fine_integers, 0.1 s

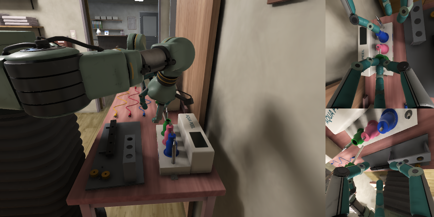R 546 -54 214, -22 43 -87, -83 -56 -7, 54, tips 0 -35 147, 30 17 146, -30 17 147. L 562 60 226, 34 -45 -83, -89 -44 -12, 2, tips 0 8 145, 9 -4 146, -7 -4 146. Base. Camera 528 -599 475, 8 91 -42, 100 -8 2
54639,-5447,21441,-24708,12919,5881,5392,0,-3546,14667,2989,1735,14631,-3023,1736,14658,56151,6026,22619,23706,-15314,8126,152,0,806,14536,861,-447,14595,-737,-426,14575,0,0,0

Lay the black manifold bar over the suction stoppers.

50027,-2661,18217,-24699,14726,4703,5599,0,-3626,14662,3111,1823,14624,-3164,1798,14651,59029,6574,22578,25563,-16347,3625,1685,0,-1072,13267,-1618,947,12718,1721,967,12706,-4,4,0
